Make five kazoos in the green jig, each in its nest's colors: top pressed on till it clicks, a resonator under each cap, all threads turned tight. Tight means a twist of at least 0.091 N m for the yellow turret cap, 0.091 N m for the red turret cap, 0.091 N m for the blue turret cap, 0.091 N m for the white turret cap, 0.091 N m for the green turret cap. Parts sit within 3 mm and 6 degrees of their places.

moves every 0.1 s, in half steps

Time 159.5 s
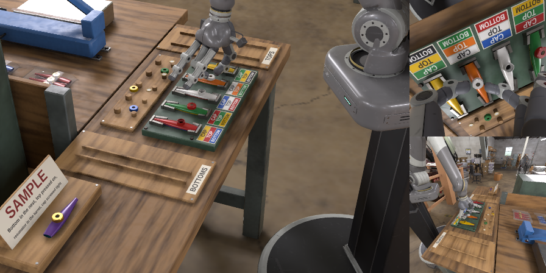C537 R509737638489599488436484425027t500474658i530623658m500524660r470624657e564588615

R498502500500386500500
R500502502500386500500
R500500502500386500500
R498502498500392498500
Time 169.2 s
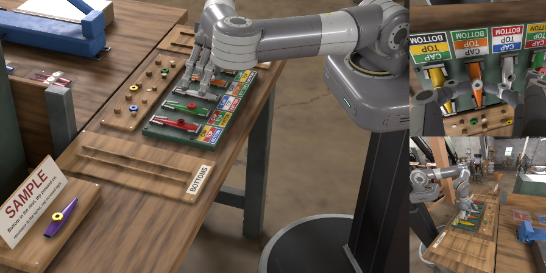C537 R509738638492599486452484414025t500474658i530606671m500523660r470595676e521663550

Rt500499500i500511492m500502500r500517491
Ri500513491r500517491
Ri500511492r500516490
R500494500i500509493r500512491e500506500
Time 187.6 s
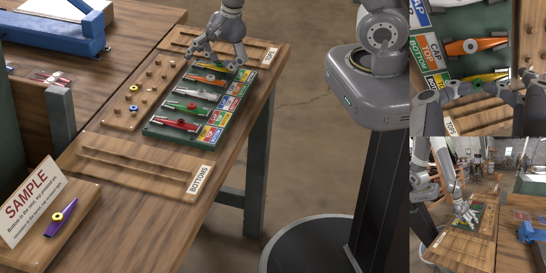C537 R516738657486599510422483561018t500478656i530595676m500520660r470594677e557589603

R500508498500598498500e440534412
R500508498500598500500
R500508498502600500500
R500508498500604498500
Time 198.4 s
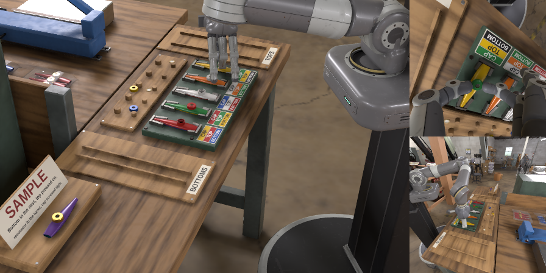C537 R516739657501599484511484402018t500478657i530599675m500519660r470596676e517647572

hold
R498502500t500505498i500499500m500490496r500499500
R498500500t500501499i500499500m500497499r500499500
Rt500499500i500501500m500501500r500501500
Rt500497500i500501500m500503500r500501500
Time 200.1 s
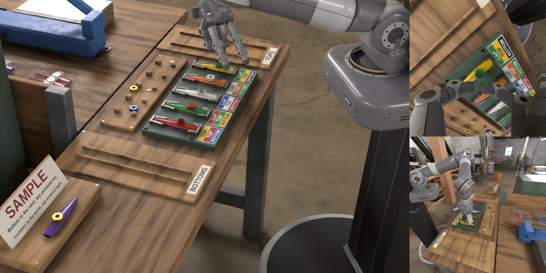C537 R513730658507599486546485412009t500481656i530622659m500512656r470621661e520637573

R467496513504394502500t500498502r500505496
R467498511504392504500r500508493
R469500513502392504500r500504496
R467500513502392504500
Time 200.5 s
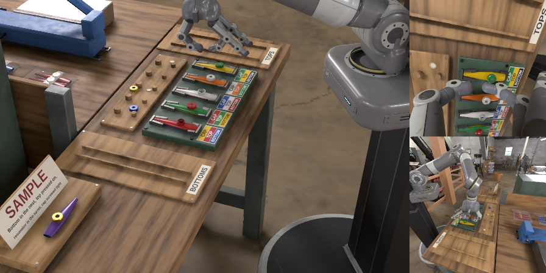C537 R505729662512599497598488485017t500479658i530624657m500519660r470625657e523628574

R467500513502392504500
R469500511500390504500
R471500513500392504500
R468498515497392506500
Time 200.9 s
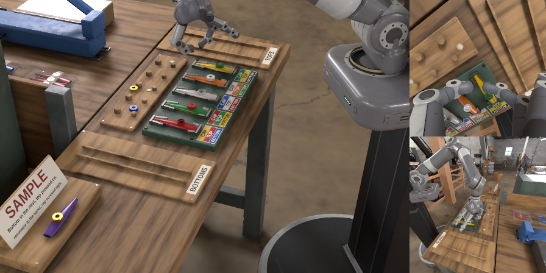C537 R498730664508600505582490556017t500479658i530624658m500519660r470625657e528618579

R468498515498392504500e524460542
R468500515498392504500e522468546
R469500513496392502500
R468500515496392502500
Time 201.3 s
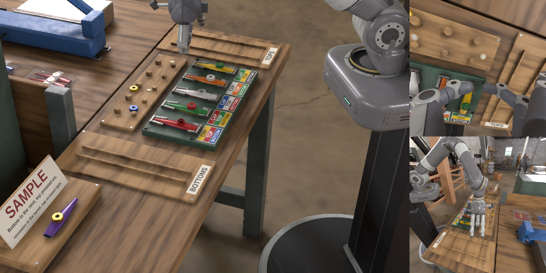C537 R490730668501600505502494600017t500479658i530624658m500519660r470625657e533610591

R468504515496392502500
R468510515496392500500
R468514515496396500500
R471518513498412498500
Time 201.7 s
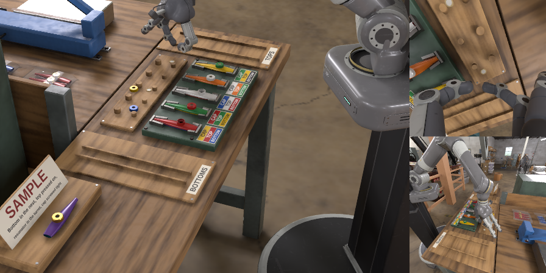C537 R483732671498600502429498570017t500479658i530624658m500519660r470625657e536609605

R475516512498434500500
R481512506498464500500
R491506505500488500500
hold
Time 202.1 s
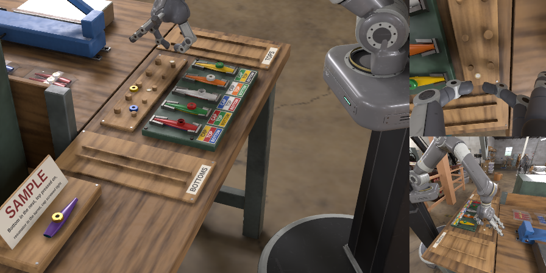C537 R479734673499600501414499550017t500479658i530624658m500519660r470625657e535611611

hold
R500500500500500500500
hold
R500500500
hold
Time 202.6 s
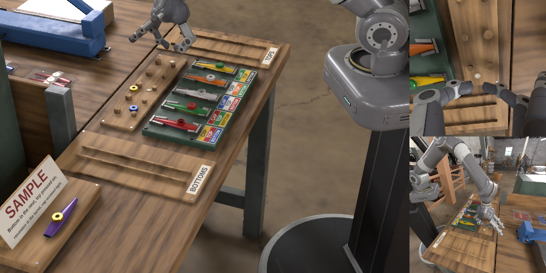C537 R479734673499600501414499550017t500479658i530624658m500519660r470625657e535612611

hold
R500510500
R500524500
R500534502
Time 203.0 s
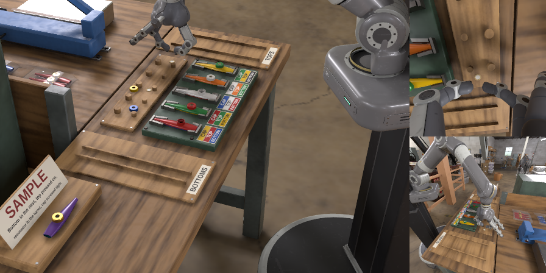C537 R479737673499600501414499550017t500479658i530624658m500519660r470625657e535613611

R498538500
R498536500
R500528498
R502516500
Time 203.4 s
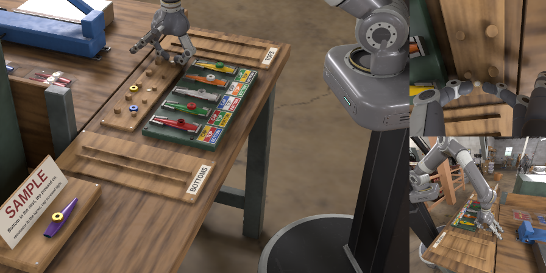C537 R479745673499600501414499550017t500479658i530624658m500519660r470625657e532617613

R500506500e496504496
R500502500e497502494
hold
hold
Rt500505500m500496500
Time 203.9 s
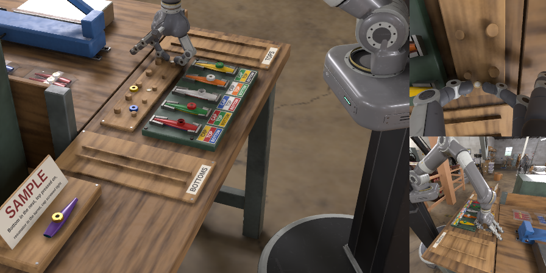C537 R479746673499600501414499550017t500479658i530624658m500519660r470625657e532618612

Rt500506500m500495500
Rm500495500
Rt500504500m500495500
Rt500499500m500499499r500499501
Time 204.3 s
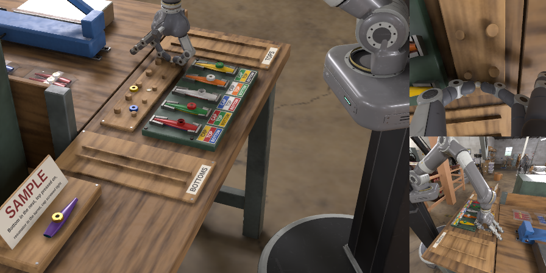C537 R479745673499600501414499550009t500483658i530624658m500516661r470625657e532617612

Ri500499500r500498502
Ri500499501r500497503
Rr500497503
Ri500501499m500499500
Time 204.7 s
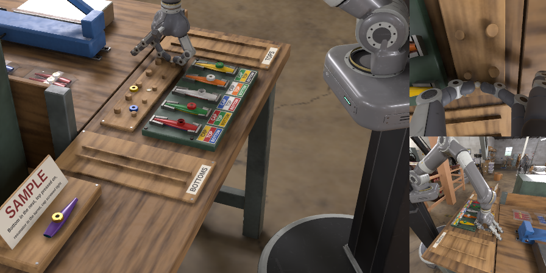C537 R479745673499600501414499550010t500482658i530622660m500515660r470622659e532617612

hold
Rr500500499
Ri500499501r500501499
R500492500m500499499r500499500
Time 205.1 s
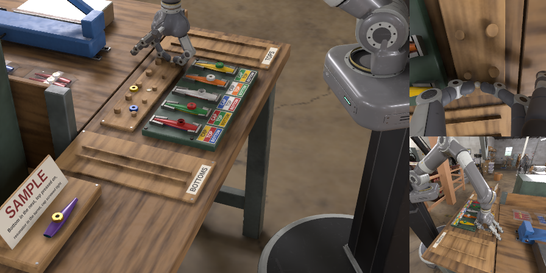C537 R479745673499600501414499550010t500482658i530622659m500515660r470621660e532617612

R500482498
R503458490500498502500i500500499
R510440477500494500500t500501500i500501499m500499500
R525436446500488500500i500501499
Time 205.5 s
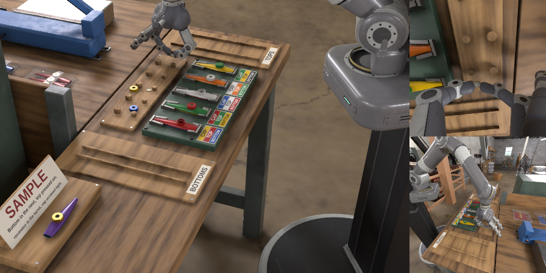C537 R480737671498600501413498549010t500482658i530621660m500515660r470620661e535611609

R538446415500480500500i500499501
R546468394500474498500
R551488384500474498500
R551500382500472498500
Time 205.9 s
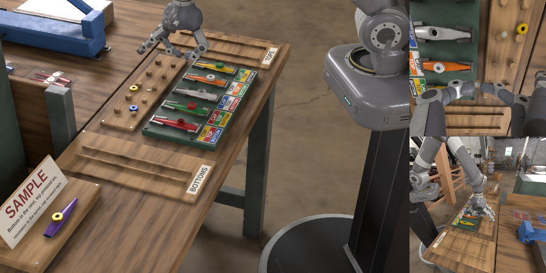C537 R490729649498600501405497532010t500482658i530620661m500515660r470620660e547596598

R551504382500472498500
R548506390498474498500
R543506406498478498500
R528504436498486498500
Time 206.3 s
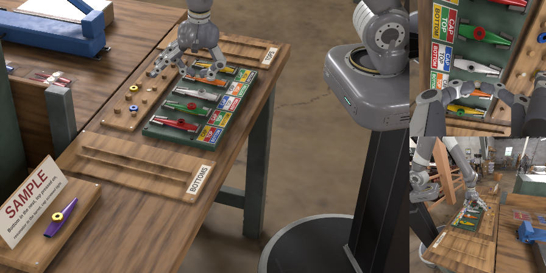C537 R500730625498600501401498513010t500482658i530620661m500515660r470620660e558588589

R515502467500492498500
R505500488
R500500498498500500500
R500500500
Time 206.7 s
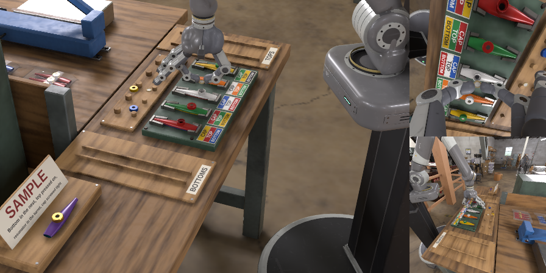C537 R502731620498600500400498509010t500482658i530620661m500515660r470620661e560586587

hold
hold
R500512500
R500522500
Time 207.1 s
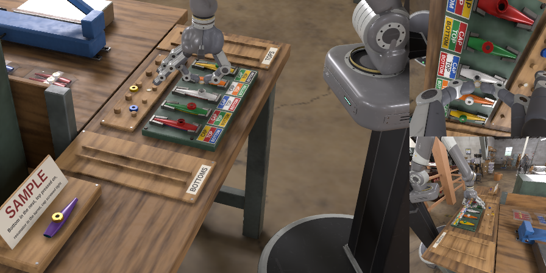C537 R502732620498600500400498509010t500482658i530620661m500515660r470620661e559587588

R500528500
R500526500e480514496
R502520500
R500510500
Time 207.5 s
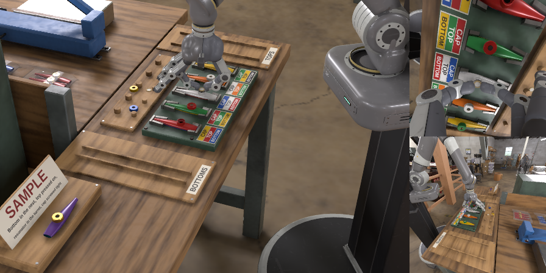C537 R502737620498600500400498509010t500482658i530620661m500515660r470620661e555590587

Rm500499500
Rt500499500m500501500
Rt500497500m500503500
hold
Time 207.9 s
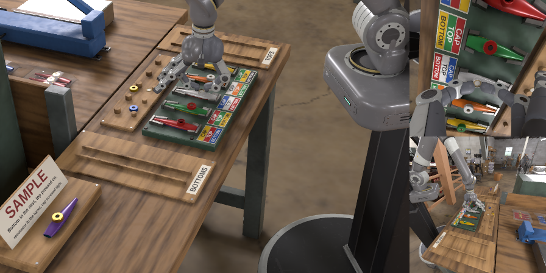C537 R502737620498600500400498509011t500481658i530620661m500516660r470620661e554590588

Rt500498500i500502498r500502498
Ri500503497r500504497
Ri500504497
Rr500503498
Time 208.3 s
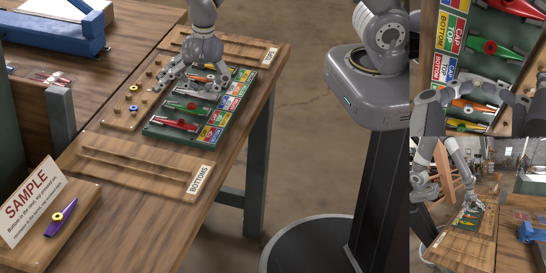C537 R502737620498600500400498509015t500480658i530624658m500518660r470624657e554590588

Ri500502499
hold
hold
R500494500i500501499
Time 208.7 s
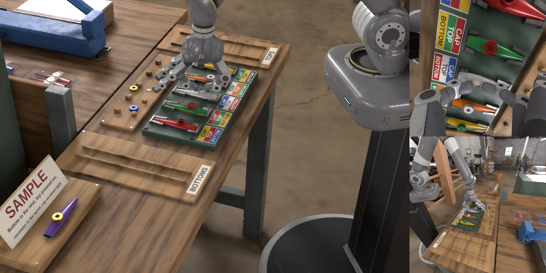C537 R502737620498600500400498509015t500480658i530623659m500518660r470625657e554590588

R498486500t500496500m500504500
R492472497t500495500m500506500
R480462494500502502500
R453468488502506504500
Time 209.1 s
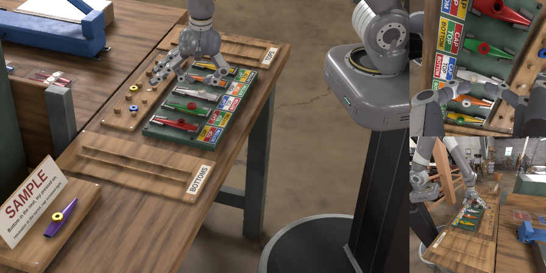C537 R499731619497600500401497511025t500475658i530623659m500523660r470625657e558588587

R426482479501508506500
R404494473501508508500
R398502472501508508500
R396508472501510510500
